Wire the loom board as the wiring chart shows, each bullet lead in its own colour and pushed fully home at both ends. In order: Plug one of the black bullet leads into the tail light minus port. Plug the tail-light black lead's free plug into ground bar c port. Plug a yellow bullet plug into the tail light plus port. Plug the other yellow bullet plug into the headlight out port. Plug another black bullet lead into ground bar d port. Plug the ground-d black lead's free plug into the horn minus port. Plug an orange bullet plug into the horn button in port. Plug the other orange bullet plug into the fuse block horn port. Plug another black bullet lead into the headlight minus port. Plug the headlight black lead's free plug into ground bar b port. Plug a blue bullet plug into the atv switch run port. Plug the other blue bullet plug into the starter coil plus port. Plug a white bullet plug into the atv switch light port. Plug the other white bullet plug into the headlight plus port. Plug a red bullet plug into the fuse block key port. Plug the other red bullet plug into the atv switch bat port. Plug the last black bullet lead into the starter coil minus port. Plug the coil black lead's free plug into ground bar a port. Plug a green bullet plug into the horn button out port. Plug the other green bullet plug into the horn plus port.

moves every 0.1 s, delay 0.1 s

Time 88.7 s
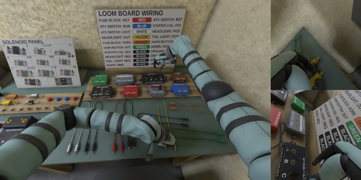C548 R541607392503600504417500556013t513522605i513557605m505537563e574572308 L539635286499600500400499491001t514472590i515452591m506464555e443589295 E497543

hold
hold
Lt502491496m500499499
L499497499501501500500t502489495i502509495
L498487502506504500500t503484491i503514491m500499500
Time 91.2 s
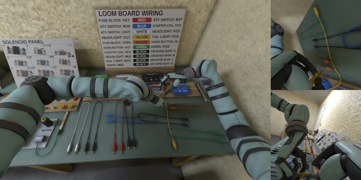C548 R538595334448576461415458531013t513522605i512557605m505537563e599600282 L531608332522566572417474550000t515470589i516452591m506462552e432563304 E497543

hold
hold
R499499499
hold
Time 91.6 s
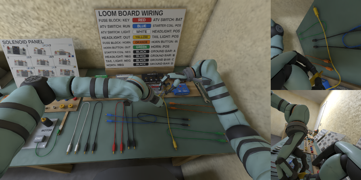C548 R538595334448576460415458531013t513522605i512557605m505537563e599600282 L531608332522566572417473550000t515470589i516452591m506462552e432563304 E497543

R498499499
hold
hold
hold
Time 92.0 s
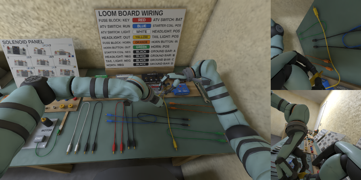C548 R538596334448576460415458531013t513522605i512557605m505537563e599600282 L531608332522566572417473550000t515470589i516452591m506462552e432563304 E497543

hold
hold
hold
hold
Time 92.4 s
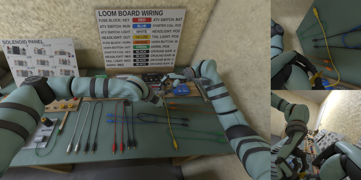C548 R538596334448576460415458531013t513522605i512557605m505537563e599600282 L531608332522566572417473550000t515470589i516452591m506462552e432563304 E497543

Lt503483491i504518487
hold
hold
hold
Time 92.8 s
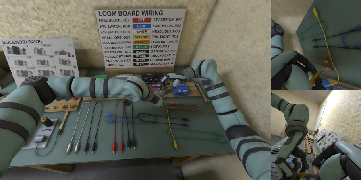C548 R538596334448576460415458531013t513522605i512557605m505537563e599600282 L531608332522566572417473550000t516470590i515452591m506462552e432563304 E497543

hold
hold
hold
hold
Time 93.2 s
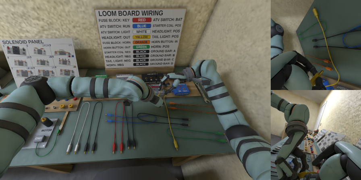C548 R538596334448576460415458531013t513522605i512557605m505537563e599600282 L531608332522566572417473550001t516471590i515453591m506462552e432563304 E497543

hold
hold
hold
hold
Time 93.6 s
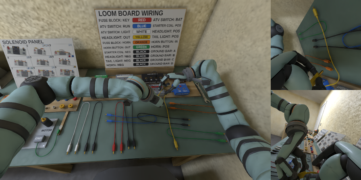C548 R538596334448576460415458531013t513522605i512557605m505537563e599600282 L531608332522566572417473550001t516471590i515453591m506462552e432563304 E497543

hold
hold
hold
hold
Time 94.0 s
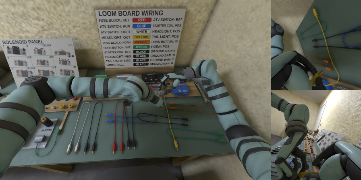C548 R538596334448576460415458531013t513522605i512557605m505537563e599600282 L531608332522566572417473550001t516471590i515453591m506462552e432563304 E497543

hold
hold
hold
Lt501482490
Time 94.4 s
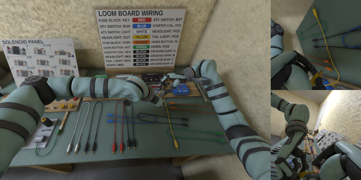C548 R538596334448576460415458531013t513522605i512557605m505537563e599600282 L531608332522566572417473550001t516471590i515453591m506462552e432563304 E497543

hold
hold
hold
hold
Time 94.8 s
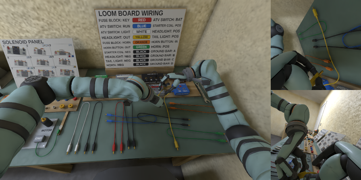C548 R538596334448576460415458531013t513522605i512557605m505537563e599600282 L531608332522566572417473550000t516470590i515452591m506462552e432563304 E497543

hold
hold
hold
hold
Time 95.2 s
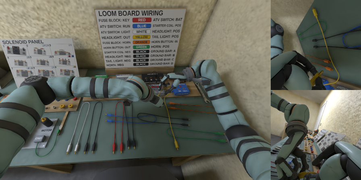C548 R538596334448576460415458531013t513522605i512557605m505537563e599600282 L531608332522566572417473550000t516470590i515452591m506462552e432563304 E497543

hold
hold
hold
hold
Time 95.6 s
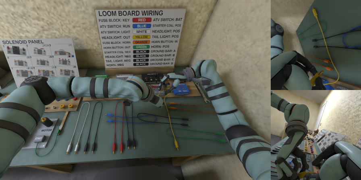C548 R538596334448576460415458531013t513522605i512557605m505537563e599600282 L531608332522566572417473550000t516470590i515452591m506462552e432563304 E497543

hold
hold
hold
hold
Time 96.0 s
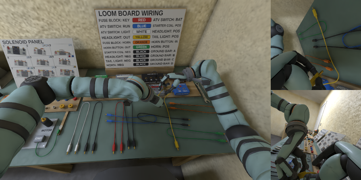C548 R538596334448576460415458531013t513522605i512557605m505537563e599600282 L531608332522566572417473550000t516470590i515452591m506462552e432563304 E497543

hold
hold
hold
hold
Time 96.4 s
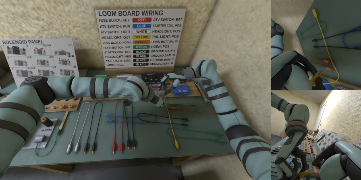C548 R538596334448576460415458531013t513522605i512557605m505537563e599600282 L531608332522566572417473550000t516470590i515452591m506462552e432563304 E497543

hold
R494505498502498499500
R490511497503497499500
R490511496502498499500
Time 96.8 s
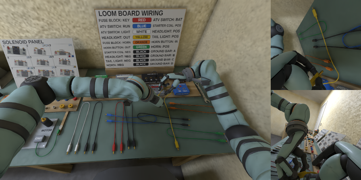C548 R537597334449577461414458530013t513522605i512557605m505537563e598600282 L531608332522566572417473550000t516470590i515452591m506462552e432563304 E497543

R492509495
R493507495
R495504496
R497502497
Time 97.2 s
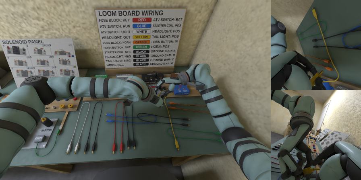C548 R533602333451578461413459527013t513522605i512557605m506537562e596603281 L531608332522566572417473550000t516470590i515452591m506462552e432563304 E497543

hold
hold
hold
Rt500505500i500495500
hold
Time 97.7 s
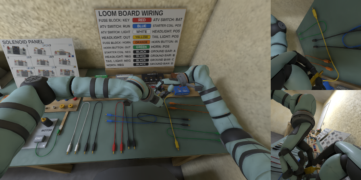C548 R533603332451578461413459527013t513522605i512557605m506537562e596604280 L531608332522566572417473550000t516470590i515452591m506462552e432563304 E497543

Rt500505500i500495500
Rt500505500i501495500
Rt500505500i501495500
Rt500505500i501495500
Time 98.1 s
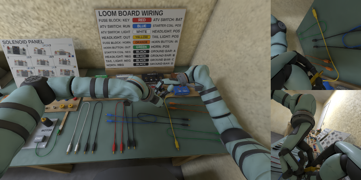C548 R533603332451578461413459527004t513528605i513551605m506537562e596604281 L531608332522566572417473550000t516471590i515452591m506462552e432563304 E497543

Rt500502500i500498500
Rt501507498i501493498m500500499
Rt501513496i502488496m500500497
Rt501515495i502485495
Rm500500497
Rm500500497
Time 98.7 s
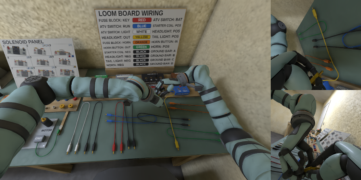C548 R533603332451578461413459527001t513530605i513548606m506537560e596604280 L531608332522566572417473550000t516470590i515452591m506462552e432563304 E497543

Rt501515495
Rm500500497
hold
Lt500482490i504518486
Rm500500498
hold
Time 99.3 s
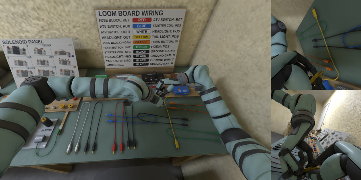C548 R533602332451578461413459527001t513530605i513548606m506537556e596604280 L531608332522566572417473550000t516470590i515452591m506462552e432563304 E497543

hold
Rm500500498
hold
hold
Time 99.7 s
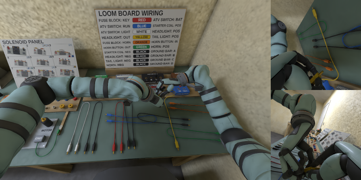C548 R533602332451578461413459527001t513529605i513548606m506537554e596604280 L531608332522566572417474550000t515470590i516452591m506462552e432563304 E497543

Lt501491496i502510494
Lt501500500i500501500
Lt500501500i500499500
Lt499501500i500498500
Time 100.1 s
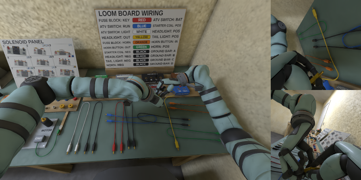C548 R533603332451578461413459527001t513530605i513548606m506537554e596604280 L531608332522566572417474550002t515472591i515452592m506462552e432563304 E497543

Lt499501499i500498499
Lt499502499i500498499
Lt499507500i499493500m500501504
Li499493500m500501505
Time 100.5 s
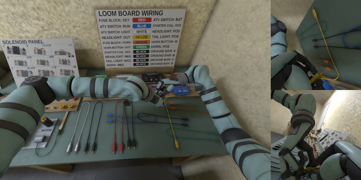C548 R533603332451578461413459527001t513530605i513548606m506538554e596604280 L531608332522566572417473550006t515474590i515449591m506462552e432563304 E497543

Lt500504500
Lt500501500i500498500m500500505
Lt500499500m500500505
hold
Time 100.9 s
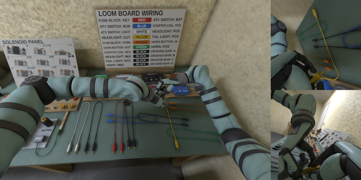C548 R533603332451578461413459527001t512530605i513548606m506537554e596604280 L531608332522566572417473550013t514479590i515443591m506463558e432563304 E497543

Lm499500503
hold
R501494501501501499500 L496498496
R503486505503502496500 L491497490
R503482509505503492500e502487512 L482494486
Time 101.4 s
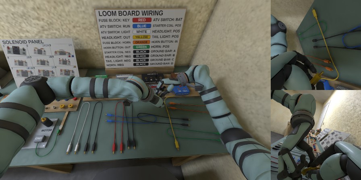C548 R533602333451578462413459528001t512530605i513548606m506537554e596603281 L531608331522566572417473550012t514478591i515443591m505464562e431563304 E497543

R502482513507505489500 L471490486
R501484517509506487500 L462485491
R500488519510506487500 L458481498
R499492521510507487500 L456478505
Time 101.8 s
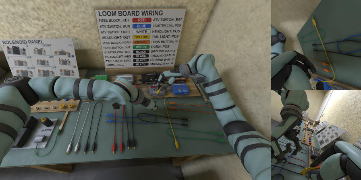C548 R535595339462588473410470530001t512530605i513548606m506537554e598597286 L519604326522565572417473549012t514478591i515443591m505464562e419560301 E497543

R498496523510507487500 L456477510
R498500523510506487500 L467482509
R498504522510506487500 L485491504
R498510521509507487500e485499508 L497496500
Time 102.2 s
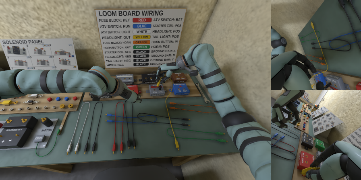C548 R535595350478597490408483535001t512530605i513548606m506537554e596591292 L502596330522565572417474550012t514478591i515443591m505464562e405551294 E497543

R498514520509507487500 Le500503500
R497519517510506487500
R497525514509505489500
R497528510506504492500
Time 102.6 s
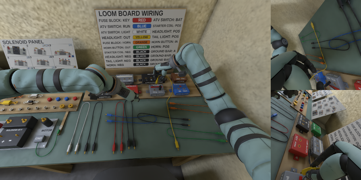C548 R535602360498600504410496543001t512530605i513548606m506537554e590592294 L501595330522566572417474550012t514478591i515443591m505464562e404551294 E497543

R498529506
R499522502
R501510500 L500499499
hold
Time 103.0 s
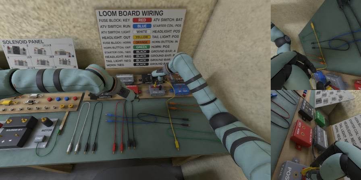C548 R534613364505599509411500546001t512530605i513548606m506537554e587596292 L501595330522566572417474550012t514478591i515443591m505464562e404551294 E497543

hold
R499498498
R500501498
R500505498
R500506498
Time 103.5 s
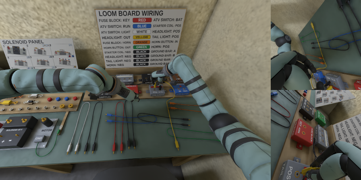C548 R535615364505599509411500546001t512530605i513548606m506537554e587597292 L501595330522566572417474550012t514478591i515443591m505464562e404551294 E497543

R500504498
R500503499
R500503499
R500503499
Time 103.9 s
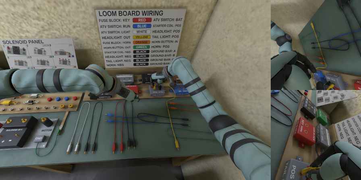C548 R534617363505599509411500546001t512530605i513548606m506537554e587598291 L501595330522566572417474550012t514478591i515443591m505464562e404551294 E497543

R500504499
R501504499
R501502499
hold
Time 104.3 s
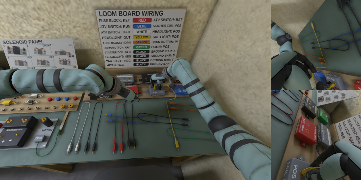C548 R535619364505599509411500546001t512530605i513548606m506537553e587599291 L501595330522566572417474550012t514478591i515443591m505464562e404551294 E497543

hold
R501504499t503523491i504478490
R502508499t505532484i507470483
R502510499t505533483i507469482
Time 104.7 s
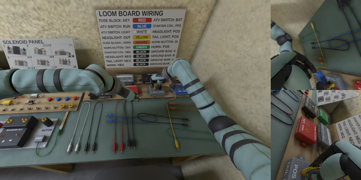C548 R535619364505599510411500546000t512530605i513548606m506537553e587599291 L501595330522566572417474550012t514478591i515443591m505464562e404551294 E497543

R502511499
hold
Ri507468481
R501503500
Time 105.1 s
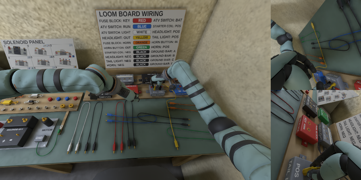C548 R535621364504599510411499546000t511531604i513548606m506537553e587600291 L501595331522565572417473550012t514478591i515443591m505464562e404552295 E497543

R500498500
R500497500
R500497499e496501501
hold
